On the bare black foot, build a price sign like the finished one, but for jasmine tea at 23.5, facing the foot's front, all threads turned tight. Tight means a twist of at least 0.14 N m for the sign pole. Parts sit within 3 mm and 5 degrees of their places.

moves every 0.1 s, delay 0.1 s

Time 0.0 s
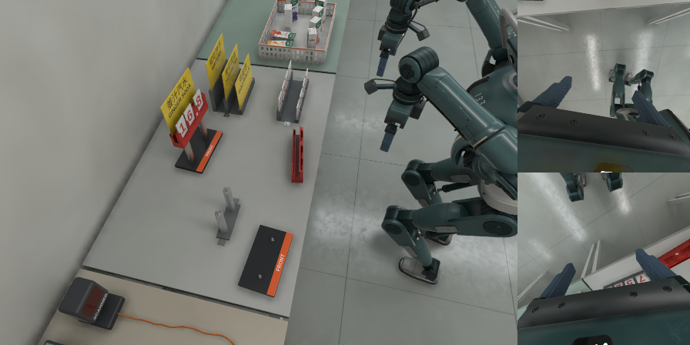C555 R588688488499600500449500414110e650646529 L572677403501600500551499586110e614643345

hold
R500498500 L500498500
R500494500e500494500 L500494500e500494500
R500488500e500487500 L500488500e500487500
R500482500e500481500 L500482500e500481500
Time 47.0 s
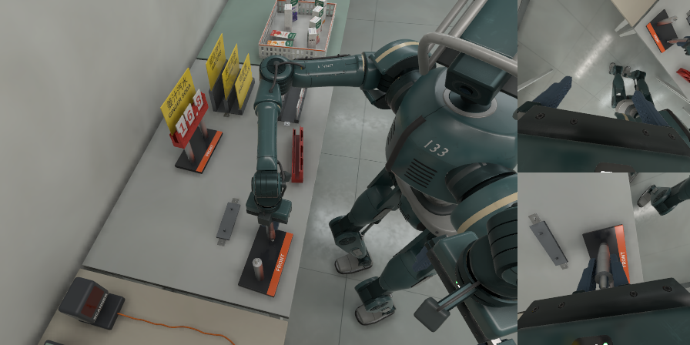C555 R489721360499600500595501468024e496648432 L552632283500600501473499596110e623598273

hold
R500500500
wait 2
R500501500
R500504500499500499500
R500506501
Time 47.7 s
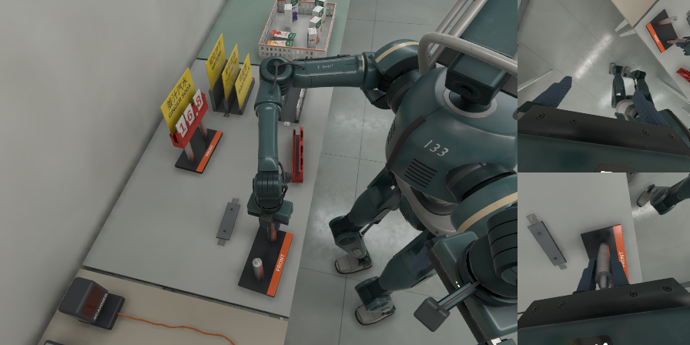C555 R489722359500600500595500468024e496649432 L552632283500600501473499596110e623598273

R500506501
R500505501
R500505500
R499506500
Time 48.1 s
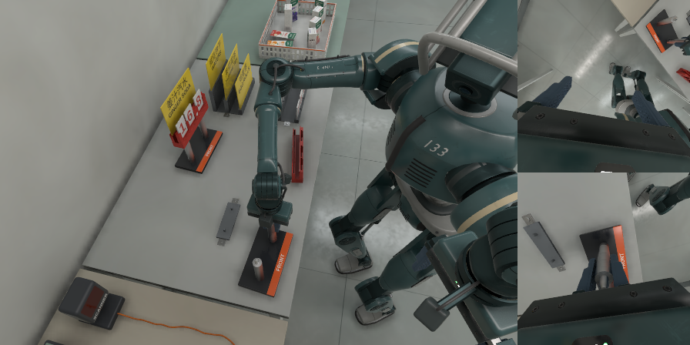C555 R489724360501600499595499468024e496650433 L552632283500600501473499596110e623598273

R500506500
R500506500
R500500500
hold
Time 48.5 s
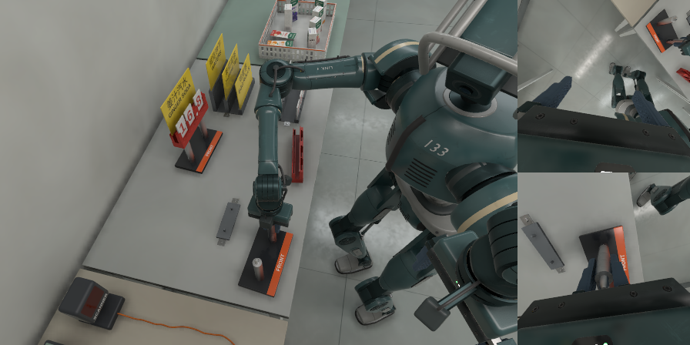C555 R489726360500600500595500468024e496651432 L552632284500600501473499596110e623598273

hold
hold
hold
hold
R499500499500524500500
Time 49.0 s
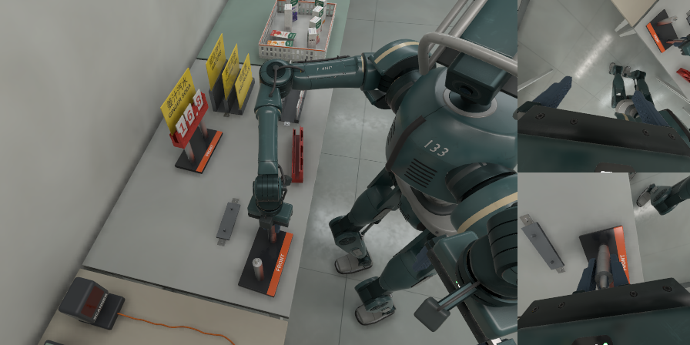C555 R489726360500600500595500468024e496651433 L552632283500600501473499596110e623599273

R499500499500548500500
R499500499500560500500
R499500499500562500500
R499500500500562500500
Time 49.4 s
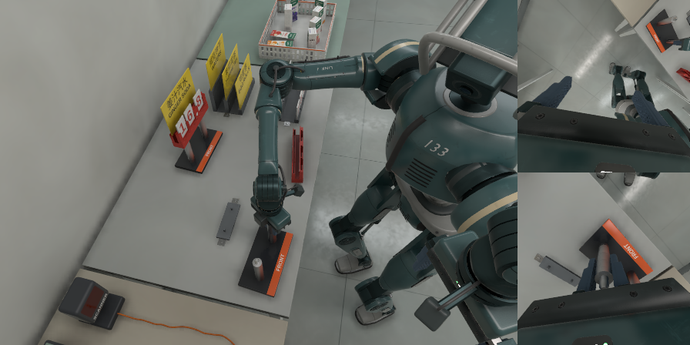C555 R490726360500600499547499412024e496651432 L552632284500600501473499596110e623598273

R499500500500562500500e500496498
R498500500501562499500
R498500500501562499500
R498500501501562500500
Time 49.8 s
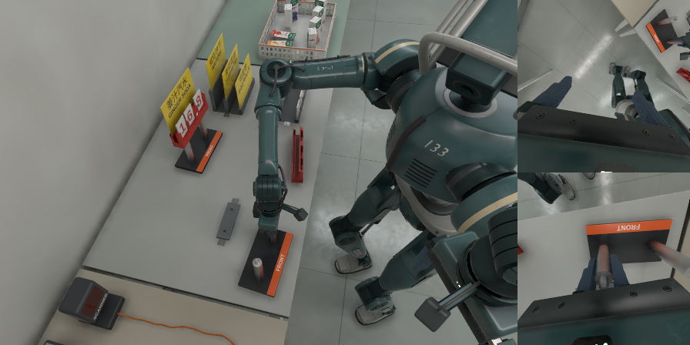C555 R490726359501600499463499407024e496650432 L552632283500600501473499596110e623598273

R498500501501563500500
R499500502501561500500
R499500502501561499500e500495497
R499500502501561499500
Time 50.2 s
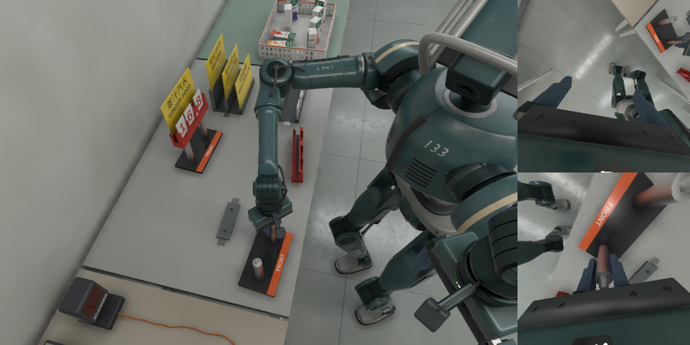C555 R489726359500600498405500468024e496649432 L552632283500600501473499596110e623598273

R500500502501562499500
R500500502501562499500
R500500502501563499500
R501500502501562498500
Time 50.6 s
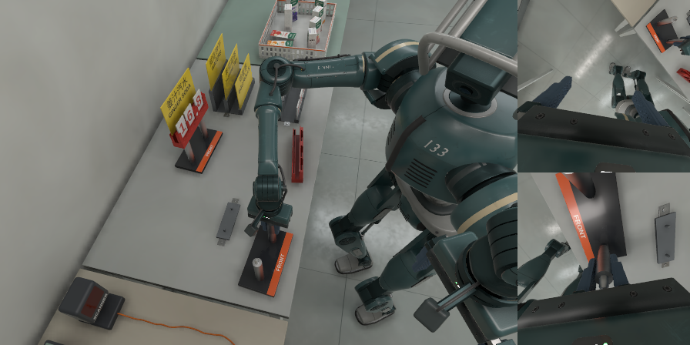C555 R489726359499600498416500554024e496648432 L552632283500600501473499596110e623598273

R501500502501561498500
R501500502501562498500e500496497
R501500501501562498500
R501500501501561499500
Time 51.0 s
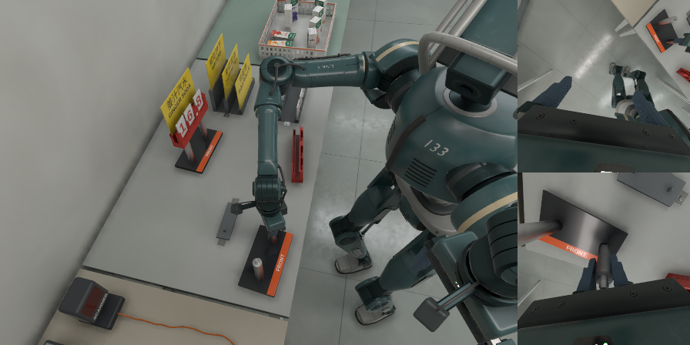C555 R489726359500600499486501599024e496647431 L552632283500600501473499596110e623598273

R502500501501562499500
R501500501501562499500
R501500500501561499500e501493497
R501500500501561499500
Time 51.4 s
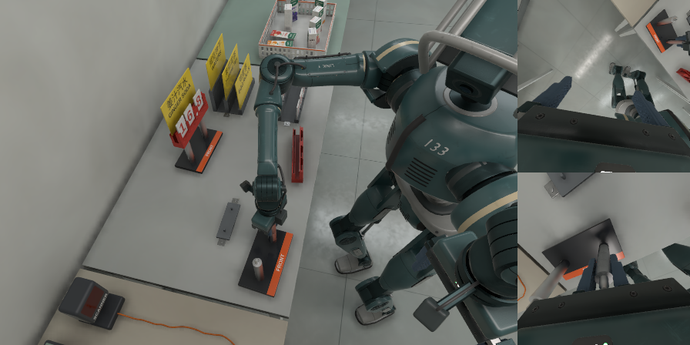C555 R489726360500600499567501574024e496645431 L552632284500600501473499596110e623598273

R501500500501557499500
R501500500501537499500
hold
hold
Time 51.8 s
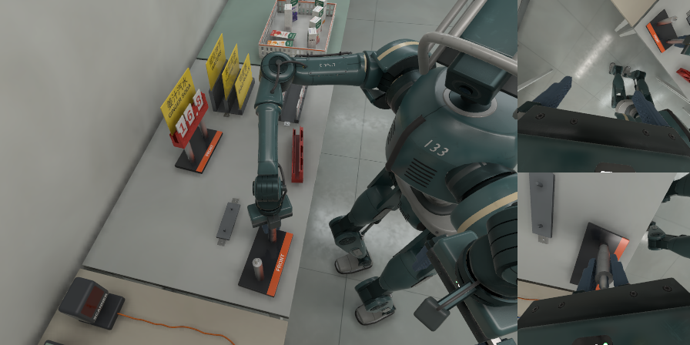C555 R489726360500600499596500528024e497644430 L552632284500600501473499596110e623598273

hold
R500500499500500499514
hold
R500500500
hold
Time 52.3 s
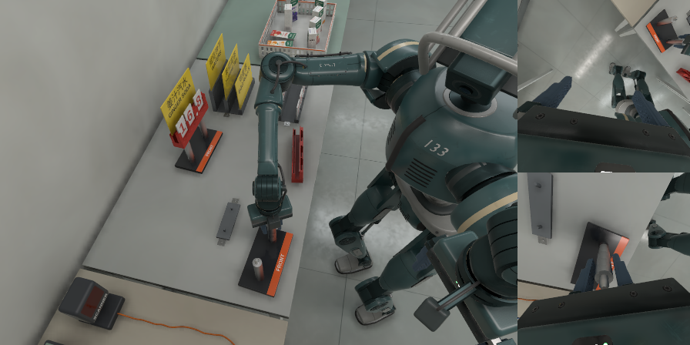C555 R489726359500600499596500528038e497644430 L552632283500600501473499596110e623598273

R500500500500487500500
R500500500500463500500
R500500500500444500500
R500500501500438500500
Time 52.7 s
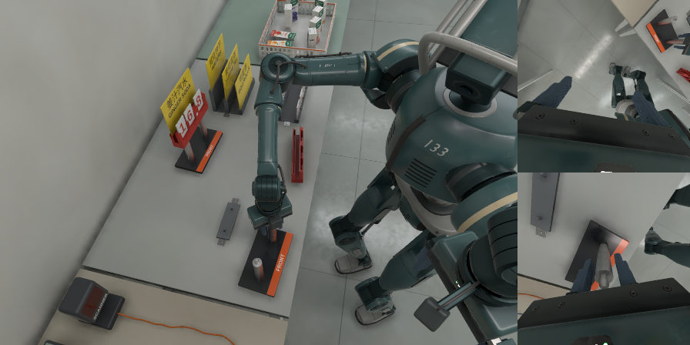C555 R489726360501600499582500558038e496645430 L552632283500600501473499596110e623598273

R500500500499437500500
R500500500499437500500
R500500500499437500500
R500500500499437500500e500501501
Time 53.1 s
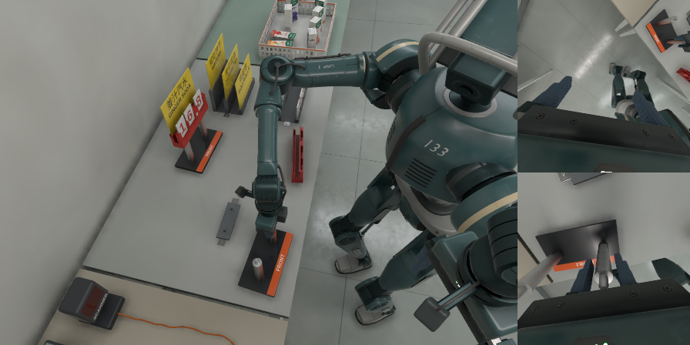C555 R489726360501600499506501600038e496647431 L552632283500600501473499596110e623598273

R500500500499437500500
R500500500499437501500
R499500500499437501500
R500500500500437500500
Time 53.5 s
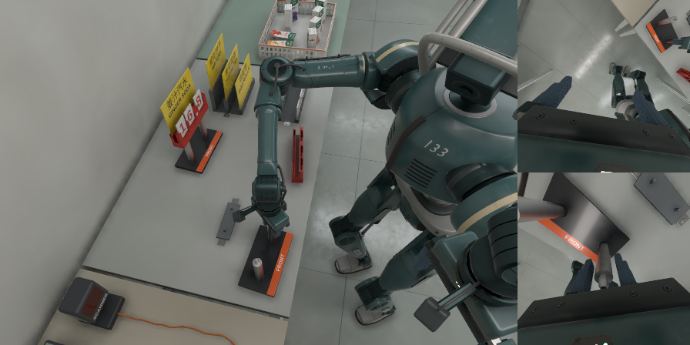C555 R489726360500600499425501566038e496648432 L552632283500600501473499596110e623599273

R500500500500438500500
R500500500499437500500
R500500501499437500500e500499502
R500500500500437500500
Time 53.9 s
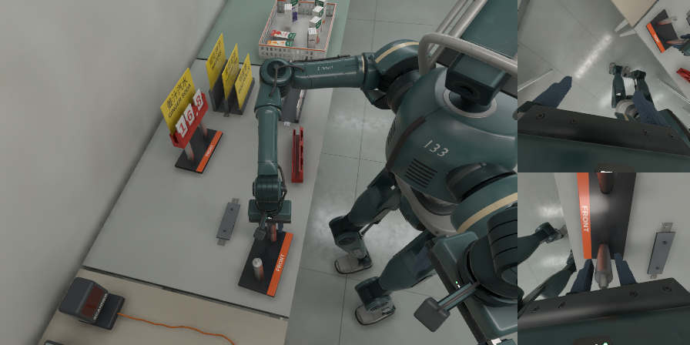C555 R489726360500600499401500483038e496650432 L552632283500600501473499596110e623598273

R500500499500437500500
R500501500500437500500
R500500501499437500500
R500500500499437500500
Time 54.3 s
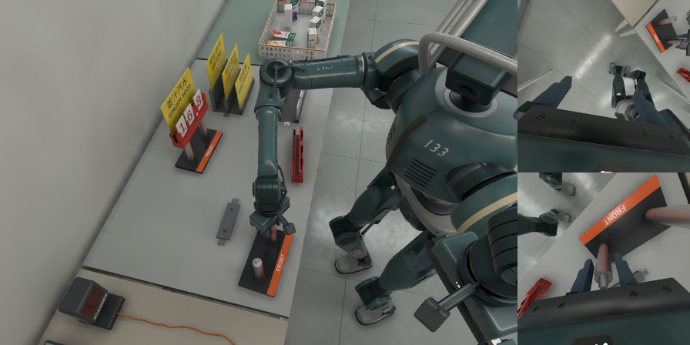C555 R489726360500600500451500413038e496650432 L552632283500600501473499596110e623598273

R500500500500437500500
R500500500500437500500
R500500500500451500479
R500500500500475500500
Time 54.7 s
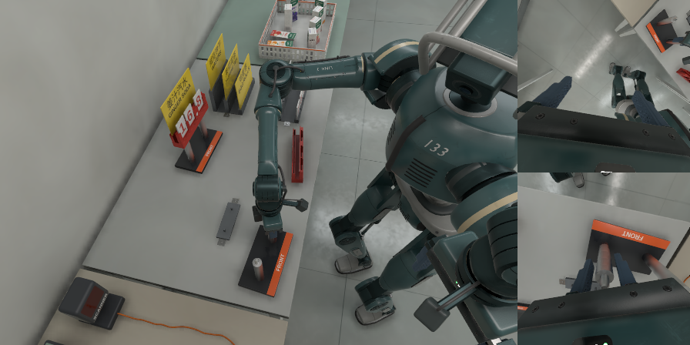C555 R489726360500600499537499407038e496652433 L552632283500600501473499596110e623598273

R500500499500492500500
hold
hold
hold
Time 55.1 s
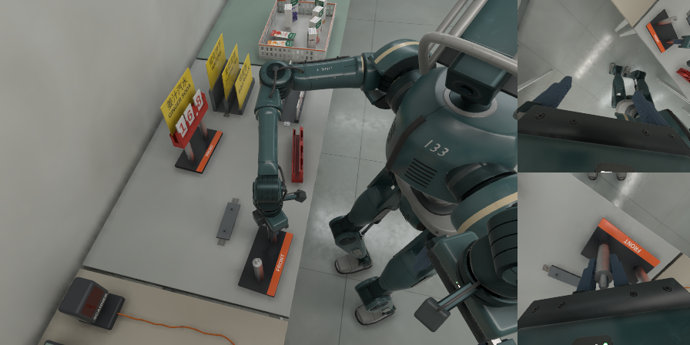C555 R489726360500600499549499413024e496652432 L552632283500600501473499596110e623598273

R500500500500514500500e500497498
R500500500500538500500
R500500500500556500500
R500500501501562500500
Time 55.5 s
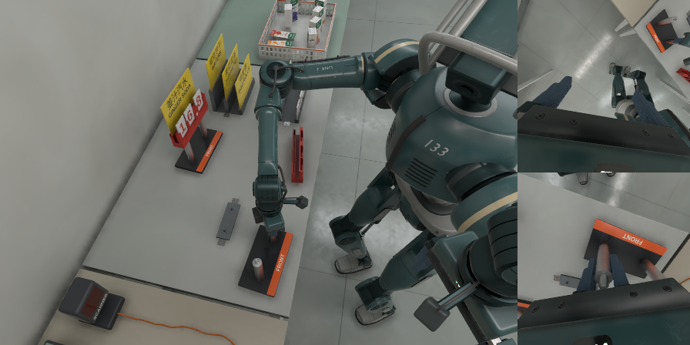C555 R489726360500600499506499400024e496651432 L552632283500600501473499596110e623598273

R500500501501562500500e500497498
R500500501501563500500
R500500501501563499500
R500500501501563499500
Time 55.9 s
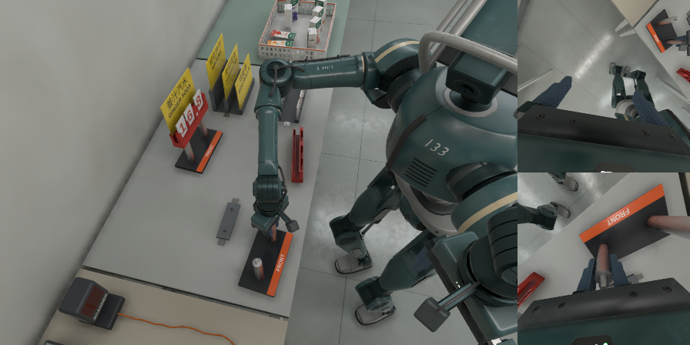C555 R489726359500600499426499433024e496650432 L552632283500600501473499596110e623598273

R500500501501563499500e500497497
R500500501501563499500
R500500501501563499500
R500500501501564499500
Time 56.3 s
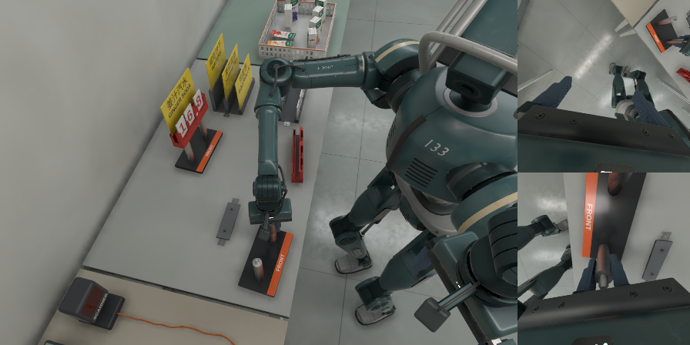C555 R489726359500600499401500516024e496649432 L552632283500600501473499596110e623598273

R500500501501563499500
R500500501501564499500e500496496
R500500501501563499500
R500500501501563499500
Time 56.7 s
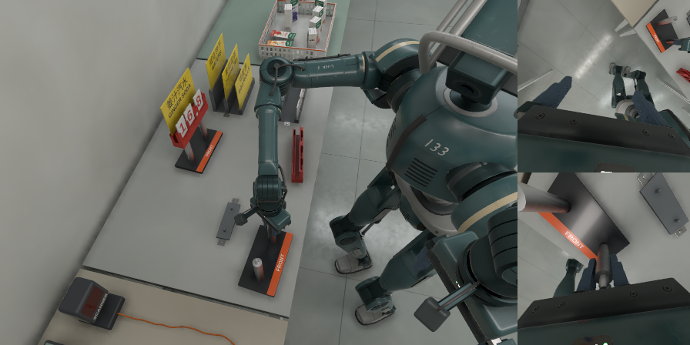C555 R489726359500600499451501587024e496648431 L552632283500600501473499596110e623598273

R500500501501563499500
R500500501501563499500e501494499
R500500501501564499500
R500500500501563499500
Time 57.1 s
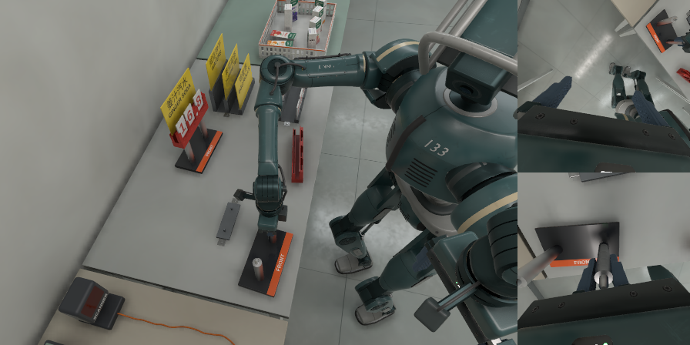C555 R489726360500600499537501593024e496646431 L552632283500600501473499596110e623599273

R500500500501564499500
R500500500501564499500
R500500500501550499500
R500500500500525499500
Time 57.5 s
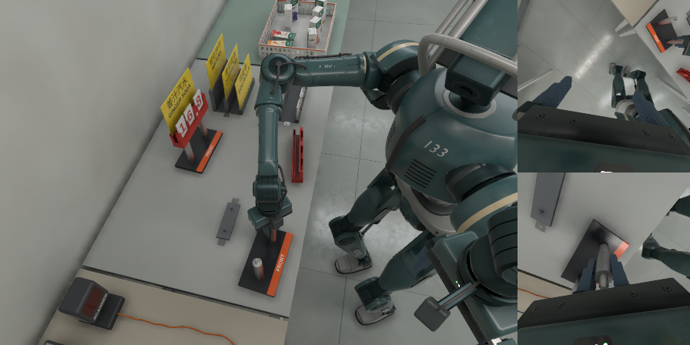C555 R489726360500600499594500534024e497645430 L552632283500600501473499596110e623599273

R500500501500508499500
hold
hold
hold
R500500500500499499514
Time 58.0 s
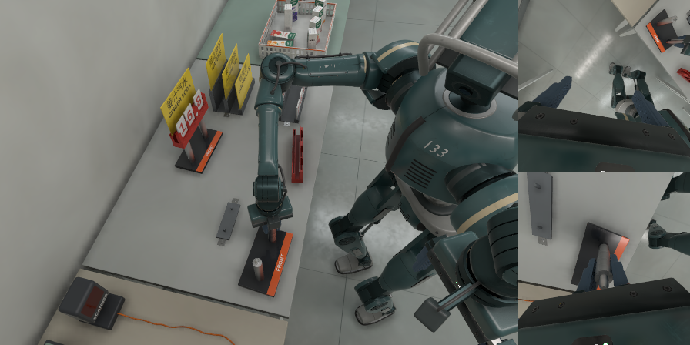C555 R489726360500600499596500527024e497645430 L552632283500600501473499596110e623599273

hold
hold
hold
R501500500500487500500
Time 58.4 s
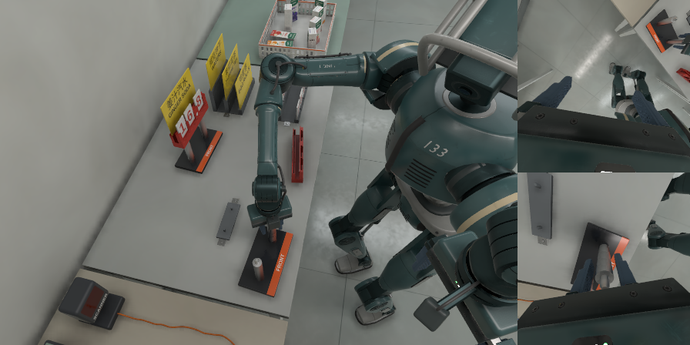C555 R489726360501600499596500528038e497645430 L552632283500600501473499596110e623599273

R500500500500463500500
R500500500500445500500
R500500500499438500500e500501501
R500500500499437500500
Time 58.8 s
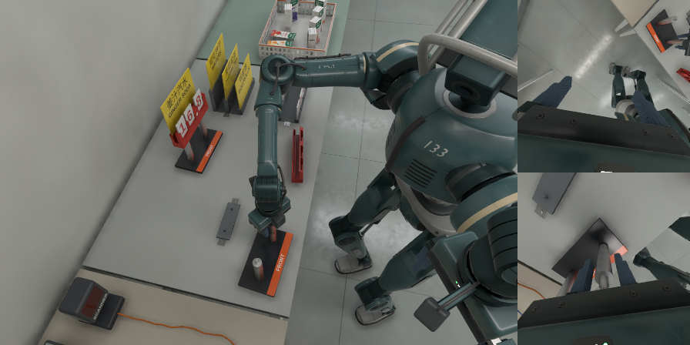C555 R489726360501600499558500581038e496646431 L552632283500600501473499596110e623599273

R500499500499437500500
R500499500499437500500
R500500500500437500500
R500501500500436500500
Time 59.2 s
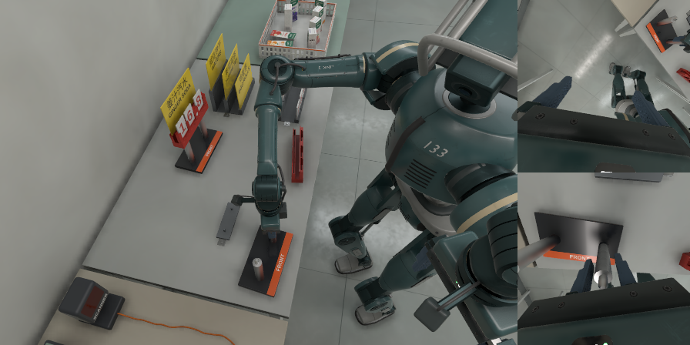C555 R489726360501600499473501596038e496648431 L552632283500600501473499596110e623599273

R500500500499436500500
R500500500499437500500e500499502
R500500500499437500500
R500500500499437500500
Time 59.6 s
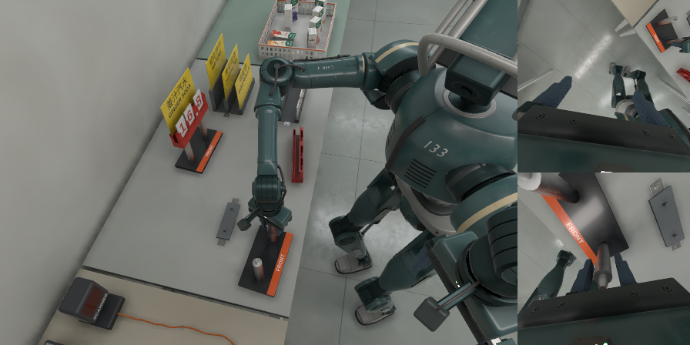C555 R489726360501600499408501539038e496648431 L552632284500600501473499596110e623598273

R500501500499436500500
R500500500499436500500
R500500500500437500500
R500500500500438500500
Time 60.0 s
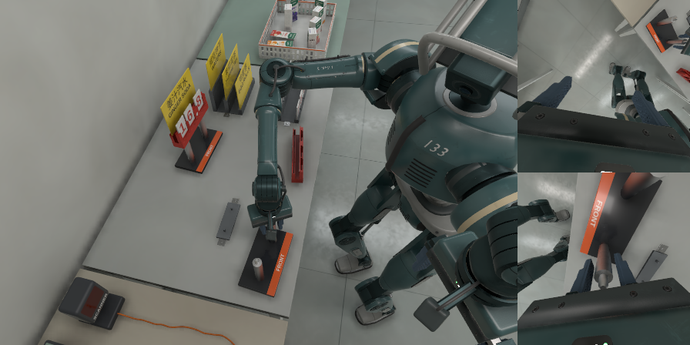C555 R489726360501600499413500451038e496650432 L552632283500600501473499596110e623599273

R500500499499437500500
R500500500499437500500e500499500
R500500500499437500500
R500500500500437500500
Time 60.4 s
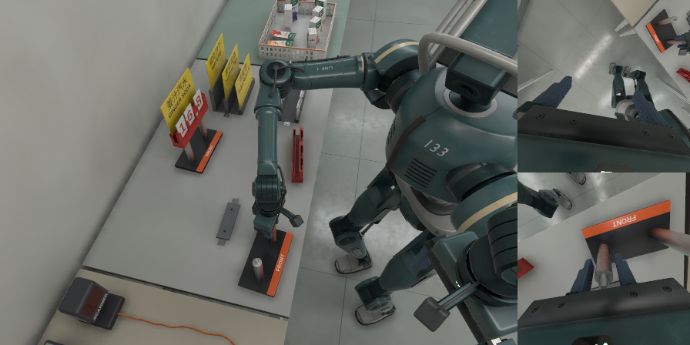C555 R489726360501600499483499401038e496650432 L552632284500600501473499596110e623598273

R500500500500437500500
R500500500500449500479
R500500500499473500500
hold
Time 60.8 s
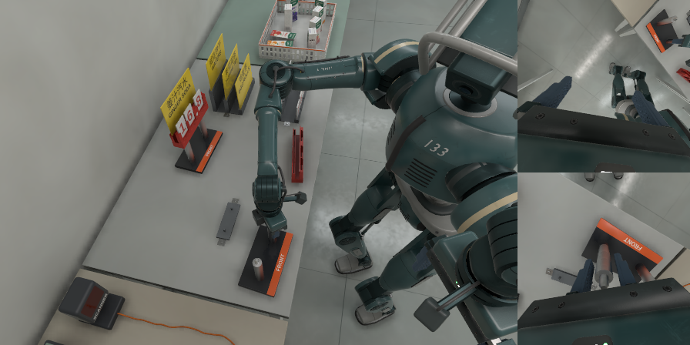C555 R489726360500600499548499412029e496651432 L552632283500600501473499596110e623598273

hold
hold
hold
R500500501501514500500
R500500501501538500500
